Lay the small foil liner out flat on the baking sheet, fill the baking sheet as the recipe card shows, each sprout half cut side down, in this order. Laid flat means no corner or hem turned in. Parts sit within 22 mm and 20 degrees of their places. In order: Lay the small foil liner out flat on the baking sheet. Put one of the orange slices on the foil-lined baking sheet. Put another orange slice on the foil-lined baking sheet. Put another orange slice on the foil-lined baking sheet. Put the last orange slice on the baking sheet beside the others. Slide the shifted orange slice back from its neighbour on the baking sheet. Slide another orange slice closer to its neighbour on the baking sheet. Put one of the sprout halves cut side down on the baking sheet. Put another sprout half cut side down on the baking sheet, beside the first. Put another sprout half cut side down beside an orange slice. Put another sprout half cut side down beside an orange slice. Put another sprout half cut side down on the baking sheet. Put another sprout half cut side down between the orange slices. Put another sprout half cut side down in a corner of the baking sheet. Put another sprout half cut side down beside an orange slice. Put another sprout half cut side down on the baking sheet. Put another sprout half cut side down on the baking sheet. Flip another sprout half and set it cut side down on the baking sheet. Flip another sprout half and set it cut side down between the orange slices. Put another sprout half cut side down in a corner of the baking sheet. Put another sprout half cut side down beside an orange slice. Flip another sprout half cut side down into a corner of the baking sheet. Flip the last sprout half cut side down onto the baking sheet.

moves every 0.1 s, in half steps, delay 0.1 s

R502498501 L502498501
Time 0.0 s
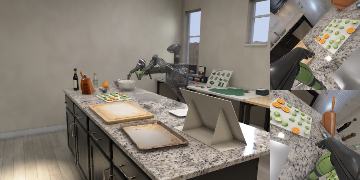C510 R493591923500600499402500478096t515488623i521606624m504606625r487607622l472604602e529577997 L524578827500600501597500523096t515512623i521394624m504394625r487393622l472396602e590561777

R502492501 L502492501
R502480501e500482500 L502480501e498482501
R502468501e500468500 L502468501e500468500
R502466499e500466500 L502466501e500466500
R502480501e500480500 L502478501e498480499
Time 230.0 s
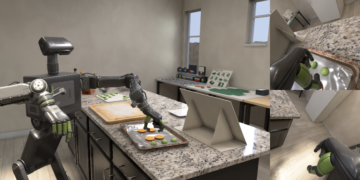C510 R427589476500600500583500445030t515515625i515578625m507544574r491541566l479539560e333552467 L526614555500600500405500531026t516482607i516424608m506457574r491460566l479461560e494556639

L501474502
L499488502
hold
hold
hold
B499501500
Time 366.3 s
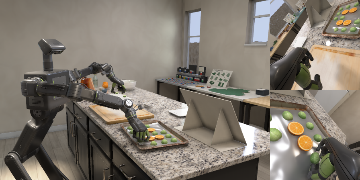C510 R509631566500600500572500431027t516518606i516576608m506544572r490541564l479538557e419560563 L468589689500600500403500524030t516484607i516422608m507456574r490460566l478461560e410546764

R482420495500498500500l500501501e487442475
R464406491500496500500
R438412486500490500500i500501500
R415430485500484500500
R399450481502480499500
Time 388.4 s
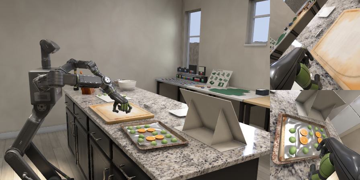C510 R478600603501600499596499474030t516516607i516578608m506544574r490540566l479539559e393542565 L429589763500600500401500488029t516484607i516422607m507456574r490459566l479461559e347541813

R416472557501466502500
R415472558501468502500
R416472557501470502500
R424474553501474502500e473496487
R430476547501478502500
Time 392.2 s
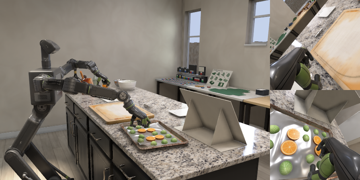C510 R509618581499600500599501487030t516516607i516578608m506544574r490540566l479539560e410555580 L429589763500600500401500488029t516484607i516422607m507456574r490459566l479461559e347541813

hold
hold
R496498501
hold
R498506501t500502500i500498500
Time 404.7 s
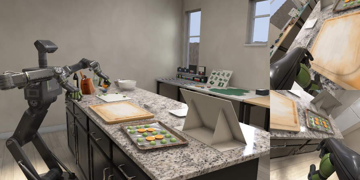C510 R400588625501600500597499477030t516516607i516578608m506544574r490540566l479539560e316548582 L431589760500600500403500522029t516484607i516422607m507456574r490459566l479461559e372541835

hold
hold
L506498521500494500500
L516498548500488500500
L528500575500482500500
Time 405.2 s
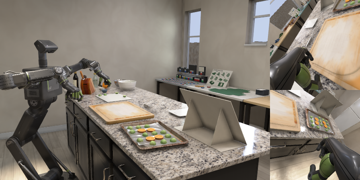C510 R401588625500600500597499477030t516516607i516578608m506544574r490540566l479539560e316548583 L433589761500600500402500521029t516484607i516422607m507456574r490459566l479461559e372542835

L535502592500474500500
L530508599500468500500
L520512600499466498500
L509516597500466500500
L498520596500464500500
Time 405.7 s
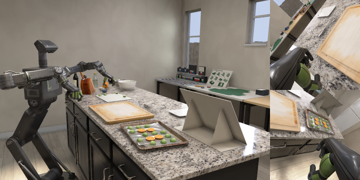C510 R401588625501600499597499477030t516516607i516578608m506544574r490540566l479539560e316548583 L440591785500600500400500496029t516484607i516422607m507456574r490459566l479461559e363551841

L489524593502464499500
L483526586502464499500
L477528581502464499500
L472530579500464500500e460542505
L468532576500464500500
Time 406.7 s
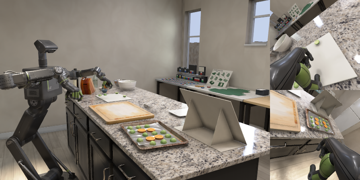C510 R400588625501600499597499477030t516516607i516578608m506544574r490540566l479539560e316548583 L428607831500600500424500435029t516484607i516422607m507456574r490459566l479461559e339572846

L451534583500464500500
L451532583502466501500
L447528586502466501500
L445524584500470500500e455530488
L444516580500478500500
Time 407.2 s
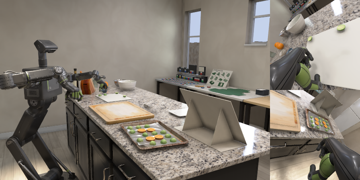C510 R400588625501600499597499477030t516516607i516578608m506544574r490540566l479539560e316548583 L413617856500600500452500412029t516484607i516422607m507456574r490459566l479461559e324582843

L447508569500486500500
L460510549502492499500
L478514525
L491508511
hold
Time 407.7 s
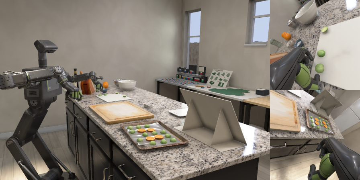C510 R400588625501600499597499477030t516516607i516578608m506544574r490540566l479539560e316548583 L403621869500600500461500408029t516484607i516422607m507456574r490459566l479461559e317585841

hold
hold
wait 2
L501498498
hold
hold
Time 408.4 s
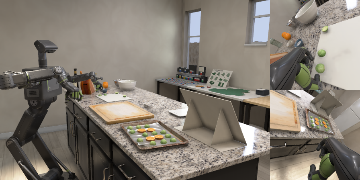C510 R400588625501600499597499477030t516516607i516578608m506544574r490540566l479539560e316548583 L403621870500600500461500408029t516484607i516422607m507456574r490459566l479461559e317585841

L499498498
hold
L499500498
L501510504
L502524508e503508497
L502536506e499510496
L499540504e499510496
L498532501499498502500
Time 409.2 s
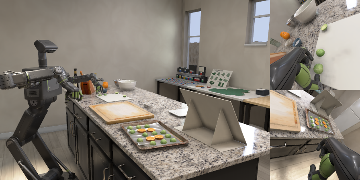C510 R400588625501600499597499477030t516516607i516578608m506544574r490540566l479539560e316548583 L403626871500600500460500408029t516484607i516422607m507456574r490459566l479461559e317586840

L499520498
L499510498500500500500
hold
hold
Lt501495500i501506501
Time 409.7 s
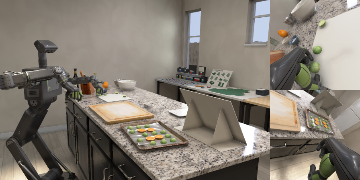C510 R400588625501600499597499477030t516516607i516578608m506544574r490540566l479539560e316548583 L403632871499600500461500408029t516484607i516423607m507456574r490459566l479461559e317587840

Lt501488500i501511501
Li501512501
L499500498t501491499i501512500
Lt500501499i500501499
Lt500502498i501502498m500500498r500500498l500500498
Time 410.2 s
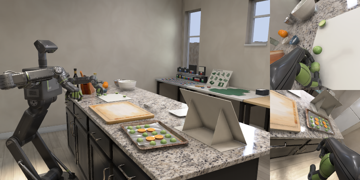C510 R400588625501600499597499477030t516516607i516578608m506544574r490540566l479539560e316548583 L403631871500600500461500408017t517476608i517431608m507456574r490459566l479461559e317587840

Lm500500497r500500497
Lt500498499i501504499l501500497
Li500503500m500500497r500500497
Lm500500497r500500497l501499498
Lm500500497l500500498
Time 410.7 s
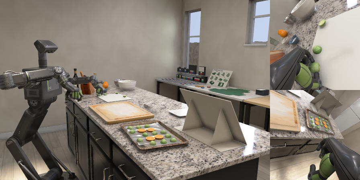C510 R400588625501600499597499477030t516516607i516578608m506544574r490540566l479539560e316548583 L403632871499600500461499408018t517477606i518432607m507456571r490460563l479461557e317587840

L500496500i500504499m500500497r500499497l500499498
L500482500m500500497
L500464500
L499442498
L499426498e510490506
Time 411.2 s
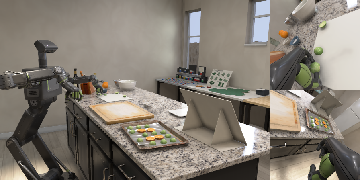C510 R400588625501600499597499477030t516516607i516578608m506544574r490540566l479539560e316548583 L403627871499600500461499408018t517477607i517432608m507456566r490459560l479460554e317585841

L499424498e512492505
L499432498
L499452498
L499468498
L499482498
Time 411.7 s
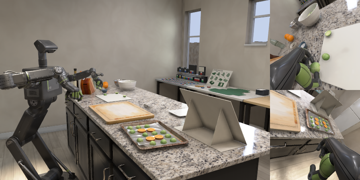C510 R400588625501600499597499477030t516516607i516578608m506544574r490540566l479539560e316548583 L403611871500600500461499408018t517477607i517432608m507456566r490459560l479460554e320583842

hold
hold
hold
B501499500
B505494500
B511486500
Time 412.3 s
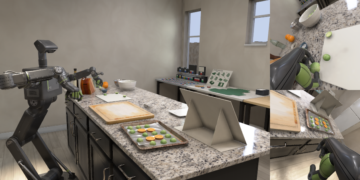C510 R400588625501600499597499477030t516516607i516578608m506544574r490540566l479539560e317548582 L403609871499600500461499408018t517477607i517432608m507456566r490459560l479460554e320582842

B518479500
B523473499
B528466499
B532461499
B537456500
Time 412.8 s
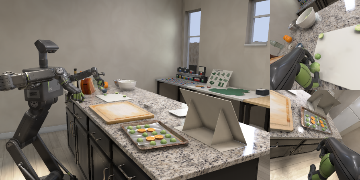C510 R407588611501600499597499477030t516516607i516578608m506544574r490540566l479539560e323548568 L411609856499600500461499408018t517477607i517432608m507456566r490459560l479460554e328582828

L500498500 B540452500
B542449499
B543448499
B544447499
B544447499
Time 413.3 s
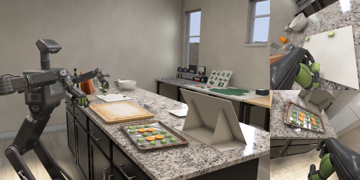C510 R424588577501600499597499477030t516516607i516578608m506544574r490540566l479539560e341548531 L428609822499600500461499408018t517477607i517432608m507456566r490459560l479460554e346582791

B544448499
B542450499
B540452499
B536457499
B533461499
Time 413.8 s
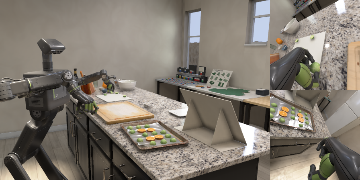C510 R439588547500600500597499476030t516516607i516578608m506544574r490540566l479539560e354548506 L444609793499600500461500408018t517477607i517432608m507456566r490459560l479460554e360582766

B527468500
B522473500
B517480500
B511487499
B505494500
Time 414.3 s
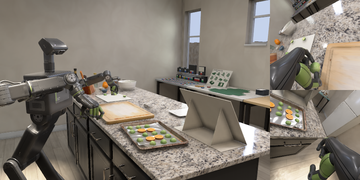C510 R448588526501600500597499476030t516516607i516578608m506544574r490540566l479539560e364548485 L454609772499600500460500408018t517477607i517432608m507456566r490459560l479460554e370582744

hold
hold
hold
hold
hold
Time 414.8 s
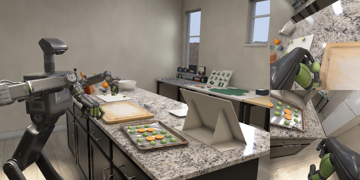C510 R448588527501600499597499476030t516516607i516578608m506544574r490540566l479539560e364548484 L454609772499600500460499408018t517477607i517432608m507456566r490459560l479460554e371582744

hold
hold
hold
L510500478500504500500
L524500454500510500500
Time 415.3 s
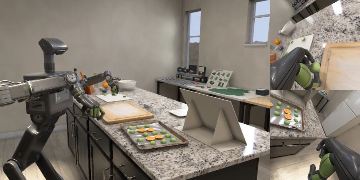C510 R449588526501600499597499476030t516516607i516578608m506544574r490540566l479539560e364548484 L454609772499600500460499408018t517477607i517432608m507456566r490459560l479460554e371582744

L539500426500518500500
L552502404500526500500e533488507
L559502392500532500500e542484509
L558502390500534500500e548476509
L555502395500536500500
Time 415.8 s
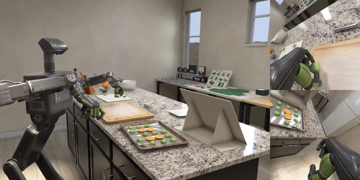C510 R449588526501600499597499476030t516516607i516578608m506544574r490540566l479539560e364548484 L466610752499600500444500417018t517477607i517432608m507456566r490459560l479460554e378579746

L553502400499536498500
L550504405499536498500
L549500409499536498500
L547500410498536501500
L548502412500536500500
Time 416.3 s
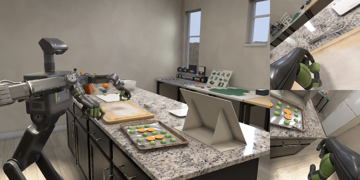C510 R449588526501600499597499476030t516516607i516578608m506544574r490540566l479539560e364548484 L480612725499600500419500441018t517477607i517432608m507456566r490459560l479460554e393568748

L546502414499536498500
L544500415498536499500
L544500413498536499500
L546500412499536498500
L546500414499536498500e568476468
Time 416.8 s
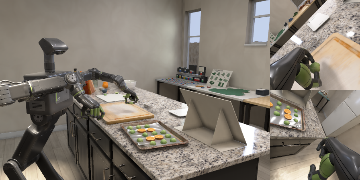C510 R449588526501600499597499476030t516516607i516578608m506544574r490540566l479539560e364548484 L493613701499600500404499471018t517477607i517432608m507456566r490459560l479460554e411556744

L546500414499536498500e565480465
L544502413499536498500e565476459
L547500410499536498500e567476452
L548502407499536498500e569476443
L551500402498536499500e569484437
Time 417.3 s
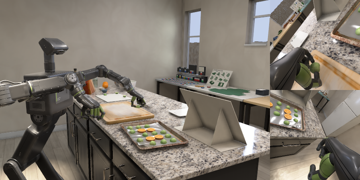C510 R449588526501600499597499476030t516516607i516578608m506544574r490540566l479539560e364548484 L507614677499600501400499505018t517477607i517432608m507456566r490459560l479460554e430548733

L555500399498536499500e569488428
L556502397499536498500
L557502392499534498500
L557502392499530498500
L551502402499522498500
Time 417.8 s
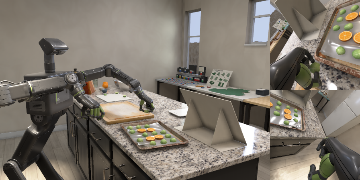C510 R449588526501600499597499476030t516516607i516578608m506544574r490540566l479539560e364548484 L522616650499600500407499537018t517477607i517432608m507456566r490459560l479460554e449546713

L543500417499514498500
L531498441498508499500e529510434
L519498465
L510496485
L501498498
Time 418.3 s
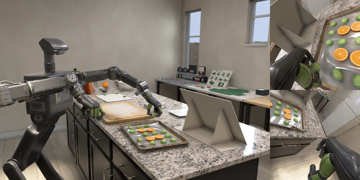C510 R449588526501600500597499476030t516516607i516578608m506544574r490540566l479539560e364548484 L533617630500600500413500549018t517477607i517432608m507456566r490459560l479460554e458549694

L499498502
hold
hold
hold
L497498505
hold
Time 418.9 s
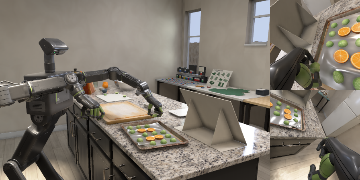C510 R449588526501600500597499476030t516516607i516578608m506544574r490540566l479539560e364548484 L533617629500600500413500549018t517477607i517432608m507456566r490459560l479460554e459549693

hold
hold
L497516505
L498536507
L498552507
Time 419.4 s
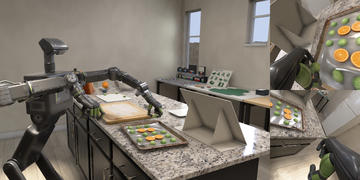C510 R449588526501600500597499476030t516516607i516578608m506544574r490540566l479539560e364548484 L533619630500600500413500549018t517477607i517432608m507456566r490459560l479460554e459550693

L499556502
L498550501
L496534501t500499499i501503499
L497514503t500499500i500501500
Lt500501500i500499500
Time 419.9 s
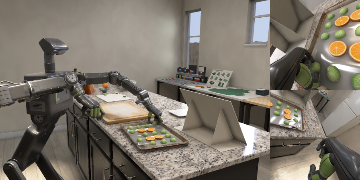C510 R449588526501600500597499476030t516516607i516578608m506544574r490540566l479539560e364548484 L533632630500600500413500549018t517477607i517432608m507456566r490459560l479460554e459557692

Lt499504500i499497500
Lt498506500i499494500
Lt499504500i499494500m500500504r500500502l500500502
Lm500500506r500500503l500502503
Lm500500506r500500504
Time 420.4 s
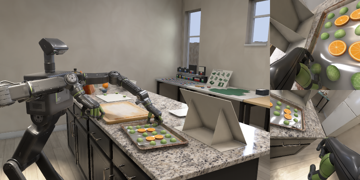C510 R449588526501600500597499476030t516516607i516578608m506544574r490540566l479539560e364548484 L533632630500600499413500549026t516482607i516426608m507456568r490459561l478460555e459557692

L498494501i500499500m500500504l501501503
L498482501r500500502
L498464501m500500502r500500502e501480498
L497440503l500500501e497468505
L497426503l500500501e497464505
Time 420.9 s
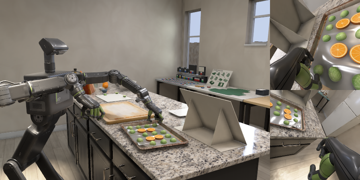C510 R449588526501600499597499476030t516516607i516578608m506544574r490540566l479539560e364548484 L533624630500600499413501549026t516482607i516425608m507456574r490459565l479461559e459552693

L496426501r500501501
L496434501
L496454501
L499468502
L499482502
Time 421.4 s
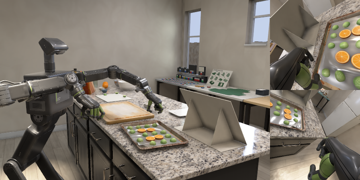C510 R449588526501600500597499476030t516516607i516578608m506544574r490540566l479539560e364548484 L533610630500600499413501549026t516482607i516425608m507456574r490460566l479461559e458546695

hold
hold
hold
B499502500
B495506500
L497498503500500500500 B489513500
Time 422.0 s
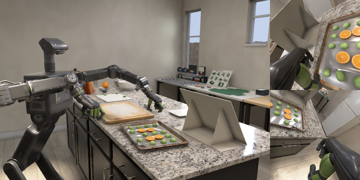C510 R449588526500600500597500476030t516516607i516578608m506544574r490540566l479539560e364548486 L533609631500600500413500548026t516482607i516425608m507456574r490460566l479461559e457546696

B482521501
B477528501
B472534501
B468539501
B464543501
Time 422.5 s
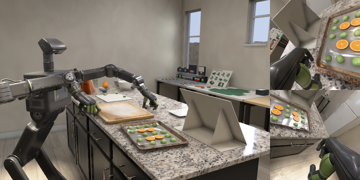C510 R441588543501600499597499476030t516516607i516578608m506544574r490540566l479539560e357548499 L525609648500600500412500548026t516482607i516425608m507456574r490460566l479461559e450546711

B461547501
B458550502
B456552502
B456553502
B455554502
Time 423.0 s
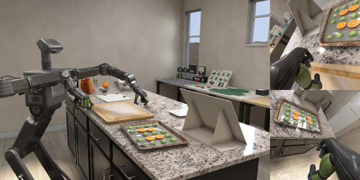C510 R426588575501600500597499477030t516516607i516578608m506544574r490540566l479539560e343548529 L509609680500600500412500548026t516482607i516425608m507456574r490460566l479461559e435546740

B457552502
B458550501
B461547501
B464543501
B467540501
